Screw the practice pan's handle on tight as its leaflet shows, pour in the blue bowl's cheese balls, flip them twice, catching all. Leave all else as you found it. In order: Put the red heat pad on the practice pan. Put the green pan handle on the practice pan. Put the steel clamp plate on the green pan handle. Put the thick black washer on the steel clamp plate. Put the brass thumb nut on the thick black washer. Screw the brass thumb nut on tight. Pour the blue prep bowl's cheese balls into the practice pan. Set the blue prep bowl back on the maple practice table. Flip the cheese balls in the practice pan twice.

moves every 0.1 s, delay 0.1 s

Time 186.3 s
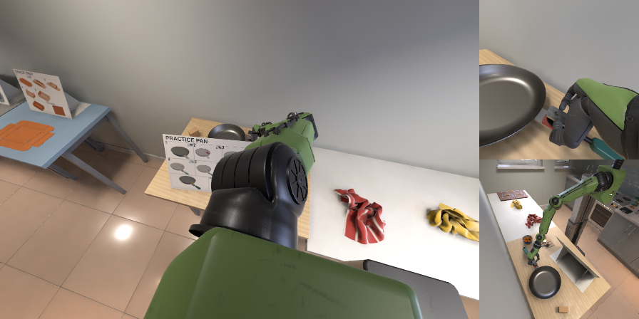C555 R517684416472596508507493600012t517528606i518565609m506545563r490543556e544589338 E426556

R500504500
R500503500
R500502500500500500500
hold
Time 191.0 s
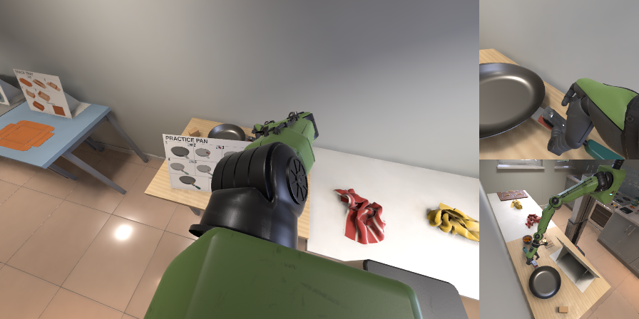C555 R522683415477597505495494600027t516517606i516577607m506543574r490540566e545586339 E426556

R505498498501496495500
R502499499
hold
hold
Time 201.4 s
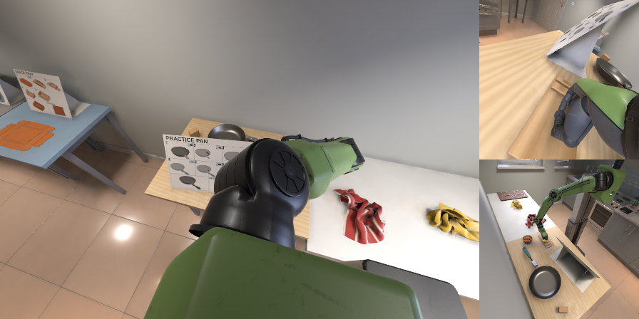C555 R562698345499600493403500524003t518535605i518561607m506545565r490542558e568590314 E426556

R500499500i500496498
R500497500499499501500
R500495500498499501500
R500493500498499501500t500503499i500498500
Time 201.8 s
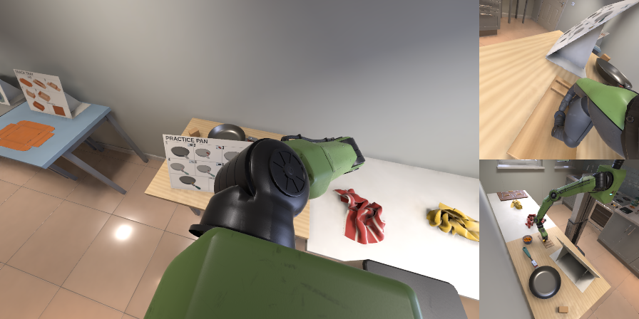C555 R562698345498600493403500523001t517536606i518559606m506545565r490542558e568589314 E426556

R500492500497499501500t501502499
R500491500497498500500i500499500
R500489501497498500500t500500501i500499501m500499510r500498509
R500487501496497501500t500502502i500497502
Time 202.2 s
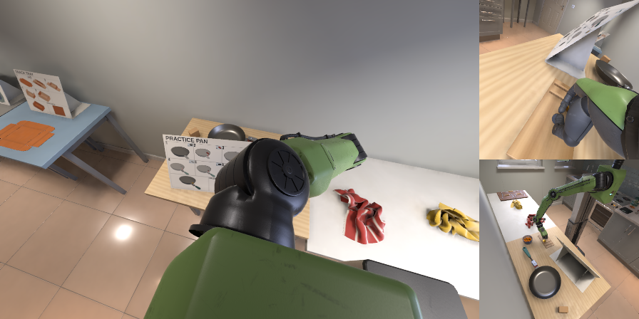C555 R562694345498599488402500521000t518538605i519557606m506544566r490541559e569586317 E426556

R500486501495497502500r500499507
R500485501495497502500t500503501i501496501
R500489500t500504500i501495499
R499494499499499501500t500502499i501497498m500500499r500500499
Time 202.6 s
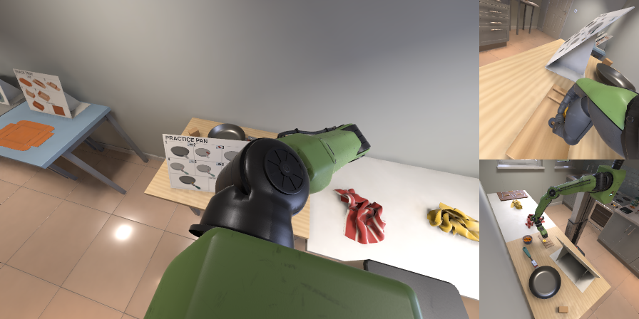C555 R562688346497598482402500517000t518540607i519554609m506543574r490540566e569581320 E426556

Rt500504497i500495497m500500497r500500497
R500500499t500502498i500497498
Rt500502499m500500497r500500497
Rt500500499i500500499
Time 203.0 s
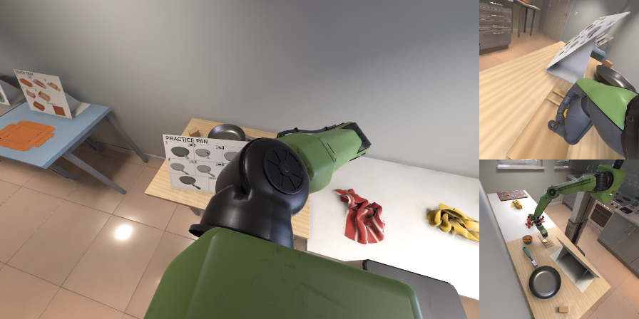C555 R562688345496598482401499517000t518541606i519553608m507544571r490540563e569582319 E426556

Rt500493502i499507500m500500501r500500501
Rt499485501i498516500m500500502r500500503
Rt499483501i498517500r500500504
Rt499487501m500500502
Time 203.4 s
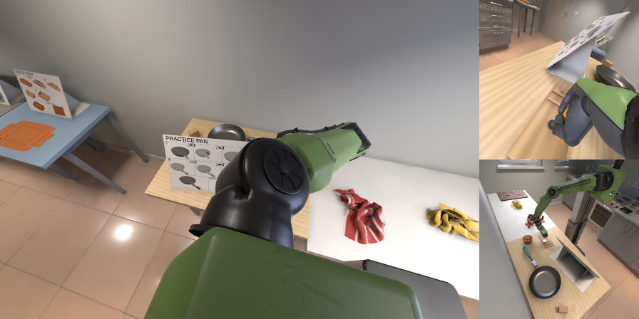C555 R562688345496598482401499517011t517529607i517566608m507544572r490540565e569582319 E426556

Rt500493500r500500501
Rt500498499i500502500
hold
R501502501500501499500
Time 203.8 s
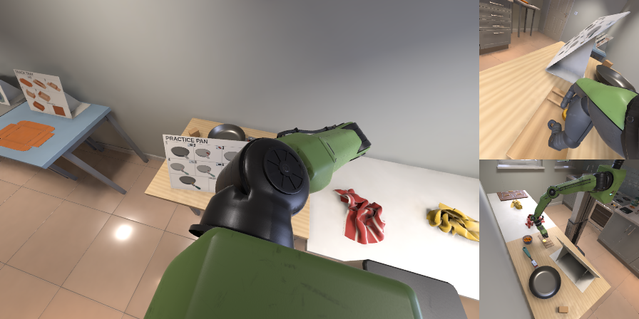C555 R562688345496598482401499517020t517522607i517571607m507543574r490540566e569582319 E426556

R504505501500503499500
R506508501501505499500
R508511501502506498500
R507512500503507498500
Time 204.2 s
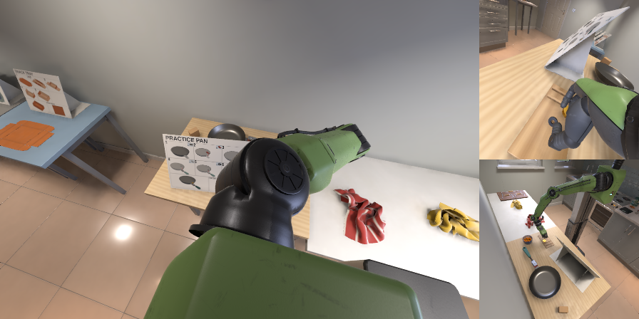C555 R564690346497599484403501523020t517523606i517572607m507543574r490540566e569584318 E426556

R505513499503507498500
R503512499502506498500
R502511499502505498500
R502509498502504499500
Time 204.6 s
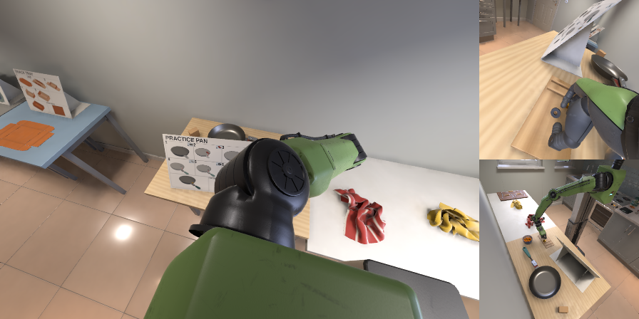C555 R566695346498599487405502531020t517523606i517572607m507543574r490540566e568589315 E426556

R502506497
R502503496
R504501496500501499500
R504501495
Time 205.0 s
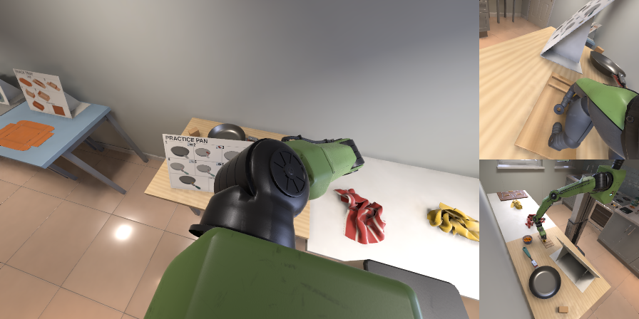C555 R567697345498599488406502533020t517523606i517573607m507543574r490540566e568590313 E426556

R505500495i500498500
R505500494
R505500494i500498501
R504500494i500498501
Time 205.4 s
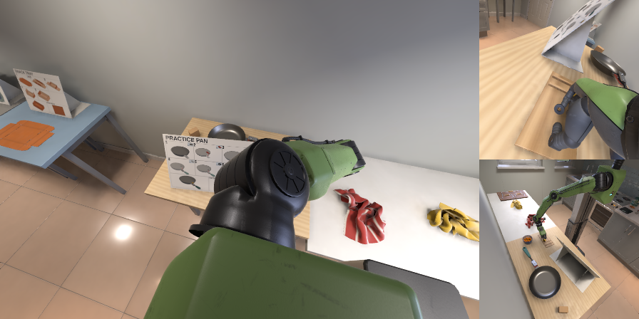C555 R568697343498599487406502534020t517522606i517572607m507543574r490540566e569591312 E426556

R504500494
R503499494500499500500
R502496496500497500500i500498500
R498492498499496501500i500498500
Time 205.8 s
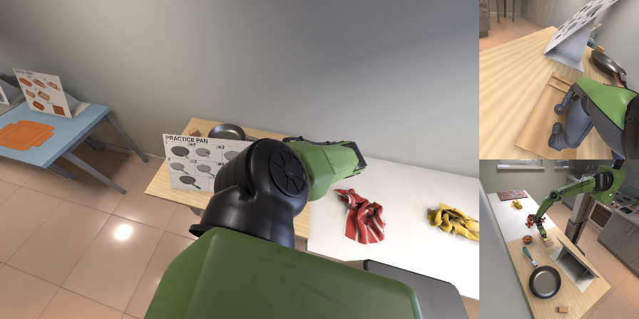C555 R570697341498599487406502533020t517522606i517571608m507543574r490540566e570590311 E426556

R495489500499495501500
R493489501499495501500i500501500
R492491501498495501500
R494494500
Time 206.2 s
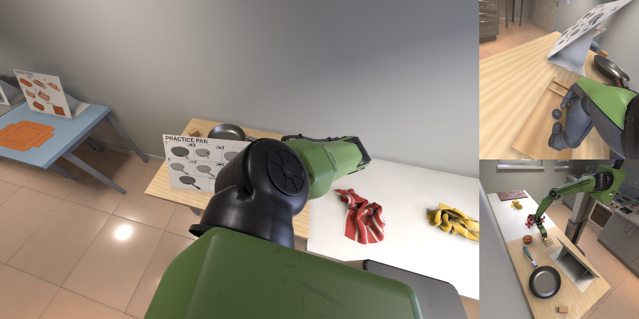C555 R567693342497599485403501525019t517523606i517571608m507543574r490540566e570586314 E426556

R498497500499499501500
hold
hold
hold
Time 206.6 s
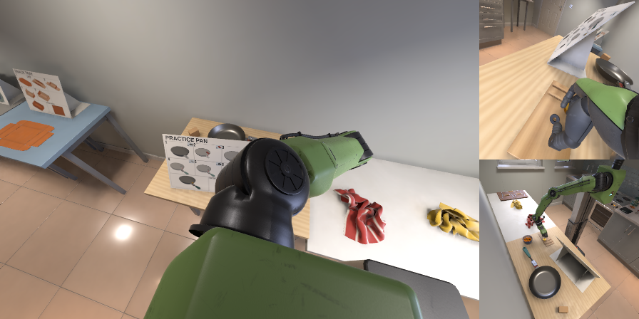C555 R567692341497599484403501524020t516523606i517571608m507543574r490540566e570585315 E426556

hold
R501501501501501500500
R502504502501503499500
R502506501501504499500
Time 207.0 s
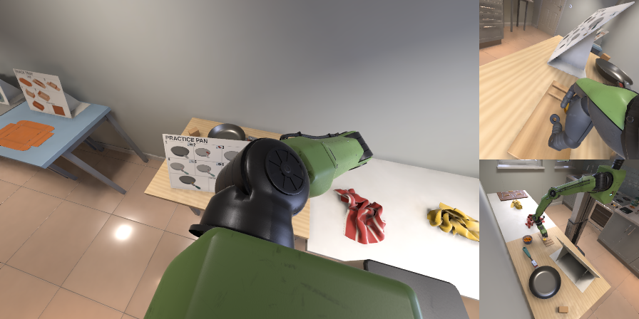C555 R567692342497599485403501525020t516523606i517571608m507543574r490540566e570586314 E426556

R503507500502504499500
R504506499502503499500
R504503497501502499500
R505501496
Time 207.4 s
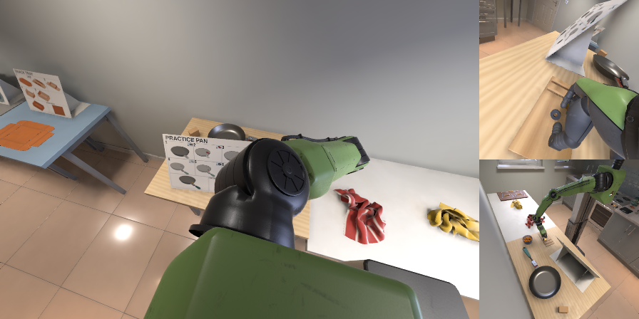C555 R568695342497599486405502530020t516523606i517571608m507543574r490540566e570588313 E426556

R505500495
R505500494
R504500494
R505499494
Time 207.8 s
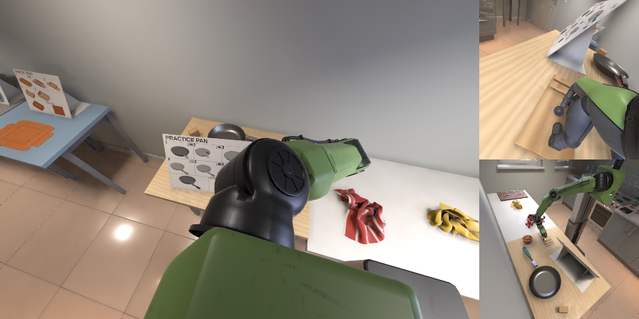C555 R570695340498599486405502530020t516523606i517571608m507543574r490540566e570589311 E426556

R504499494
R505499494
R504499495
R502498497500499500500
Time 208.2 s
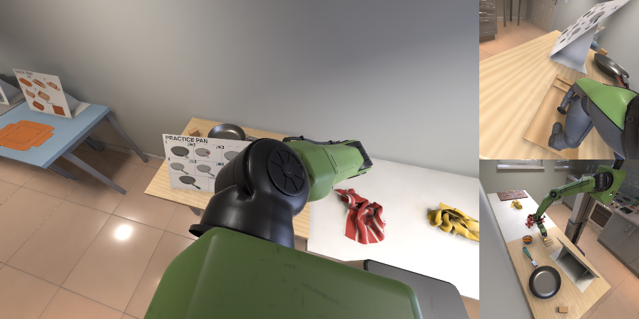C555 R573695337497599486405502530020t516523606i517571608m507543574r490540566e571589310 E426556

R500496498
R497493500499497501500
R495492501499496501500
R494493502499496501500
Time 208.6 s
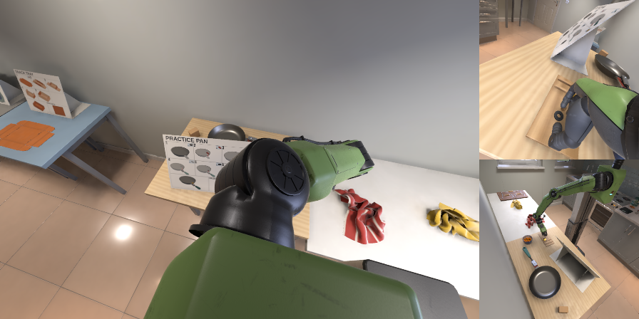C555 R572694337497599486404501527020t516523606i517571608m507543574r490540566e572587311 E426556

R495494502498497501500
R496496501
hold
hold
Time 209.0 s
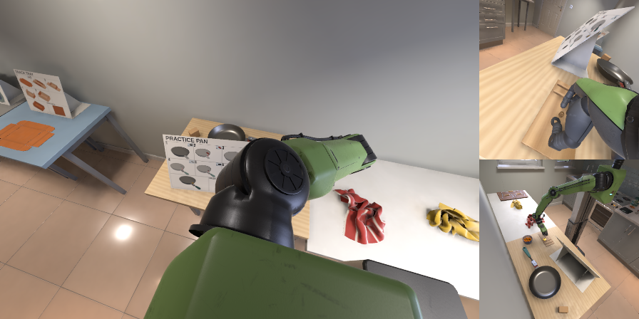C555 R570692338497599484403501524020t516523606i517571608m507543574r490540566e572585312 E426556

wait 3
R500501500
hold
hold
R500500499500499500500
hold
R501501500
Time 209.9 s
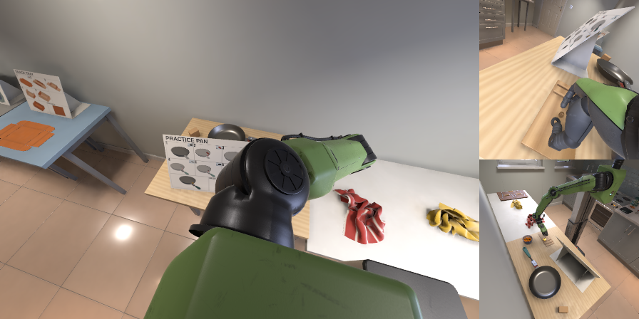C555 R570692337497599484403501524020t516523606i517571608m507543574r490540566e572585312 E426556

R503503500501500500500
R506505500503500500500
R508506500505500499500
R509506499505500499500
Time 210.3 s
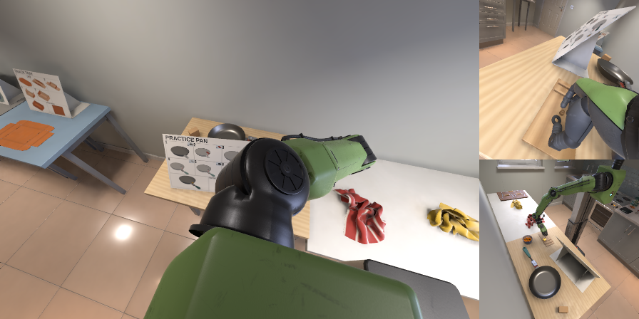C555 R572692338497599487403500523020t516523606i517571608m507543574r490540566e572587311 E426556

R508506498505500499500
R508507497504501499500
R506508498503503499500
R504509498502505499500
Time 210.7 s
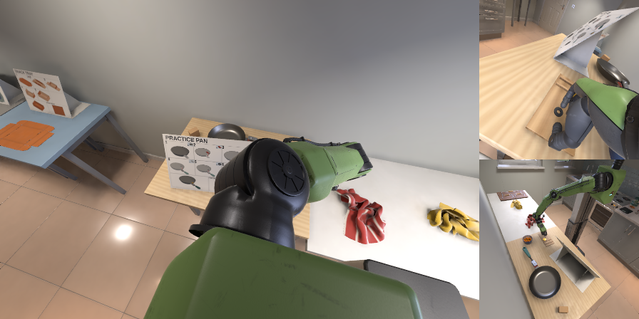C555 R576696337498600493403500525020t516523606i517571608m507543574r490540566e570591308 E426556

R501508499501505499500
R500506499501504499500
R500504499
R499504499
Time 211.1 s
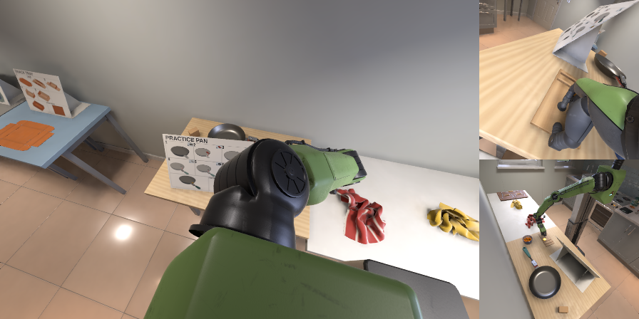C555 R576699337498600494405500530019t516523606i517571607m507543574r490540566e569595307 E426556

hold
R500502498
R500502497i499502502
R500502496i499503502
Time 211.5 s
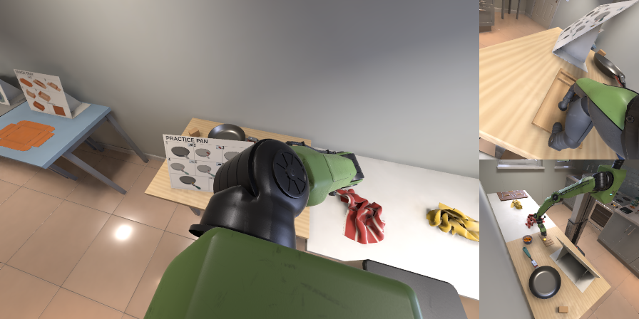C555 R576699336498600495405500530019t516523606i517570606m507543574r490540566e569596306 E426556

R500502495499499500500
R500502494i499503503
R500502494500499500500
R499502494500499499500
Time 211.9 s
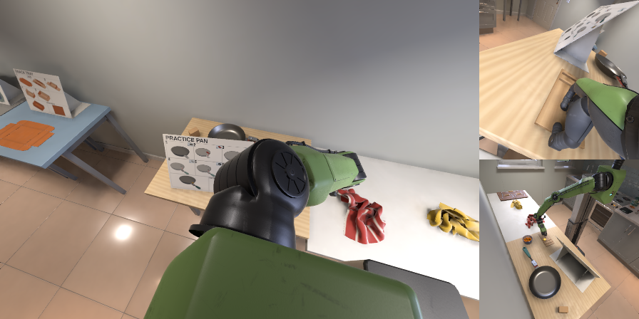C555 R577699335498600494404500529020t516523606i517571606m507543574r490540566e570595306 E426556

R499502494500499499500i499502503
R499501495500499499500
R499499497500498499500
R499496499500497499500i499502503
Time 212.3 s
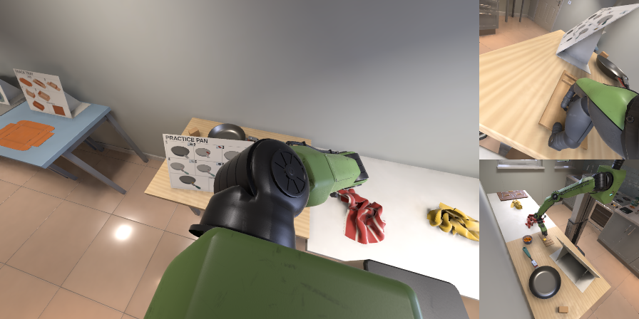C555 R577699334498600494404500527020t516523606i517572607m507543574r490540566e571594306 E426556

R497493501500496500500
R495491503499495500500
R491490504499495500500i500499498
R490490503498496501500i500498498
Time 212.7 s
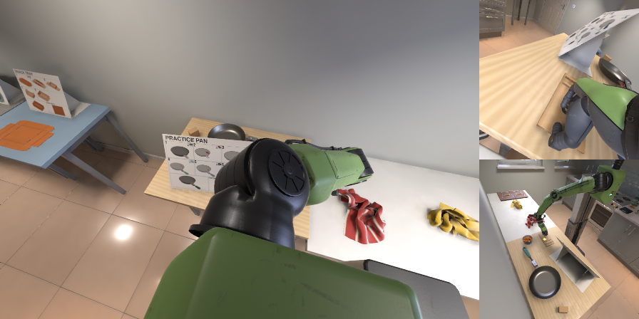C555 R575696334498600493402500521021t516523606i516574610m507543574r490540566e572589308 E426556

R489492503497499501500
R490495502496502501500i500499499
R493498501497503500500
hold
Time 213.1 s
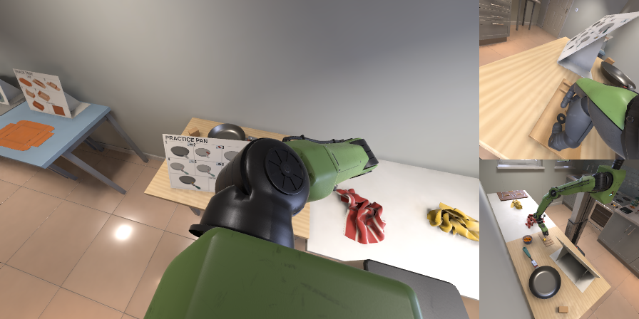C555 R571693335497599487402500521020t517523606i517571608m507543574r490540566e572586310 E426556

hold
hold
R499499502506493501500
R498499505512485502500
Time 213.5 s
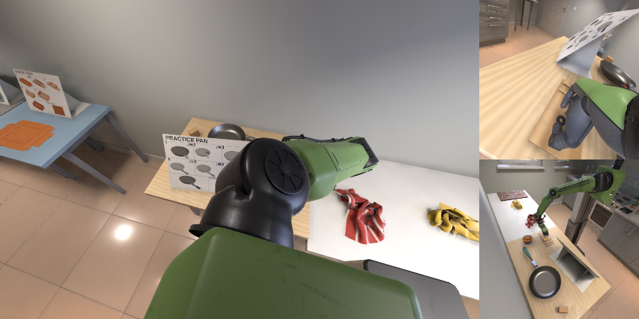C555 R571694335497599490402499518020t517523606i517571607m507543574r490540566e572586310 E426556

R498500507516480502500
R498503507517479501500
R499507505515484500500
R499510502512490500500
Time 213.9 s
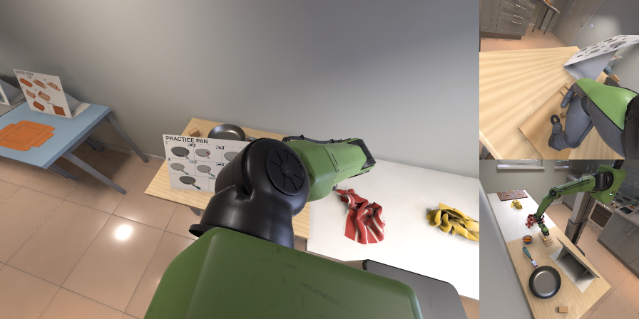C555 R570695339495599511401496490020t517523606i517571607m507543574r490540566e571588310 E426556

R500511500507496499500
R500509499504499499500
R500507499502501499500
R500505500
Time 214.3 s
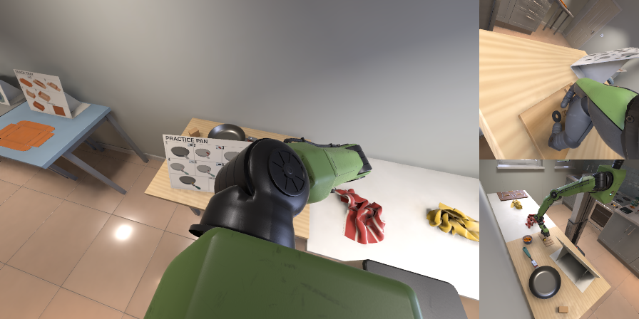C555 R570699339496598519401498487020t517523606i517571607m507543574r490540566e570591308 E426556

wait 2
Ri500500501
hold
Rt500504500i500497501
Rt501505500i501495500
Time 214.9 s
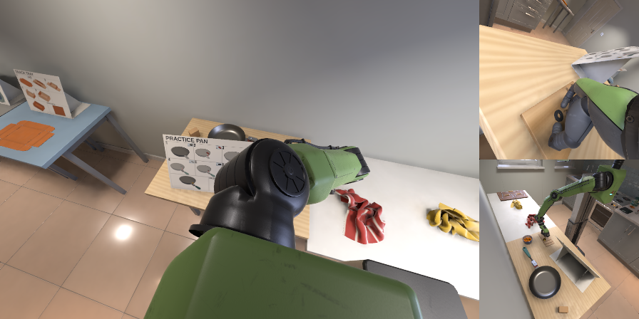C555 R570699339496598519401499488019t516523606i517571607m507543574r490540566e570592308 E426556

hold
Ri501495500
Ri500496500
Rt500501500i500496501
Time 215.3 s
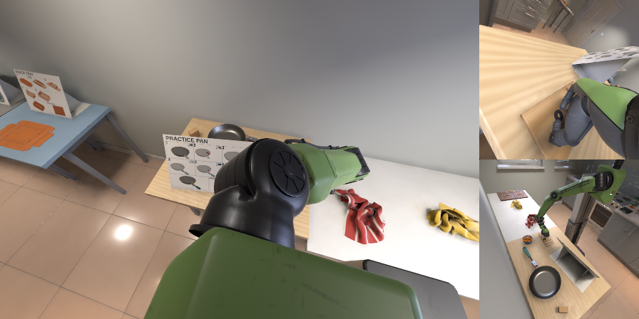C555 R570699339496598519401499488011t517528606i518565607m507543574r490540566e570592308 E426556

Rt500502500i500496501
Rt500503500i500496501
Rt500504500i500495500
Rt500504500i500495500
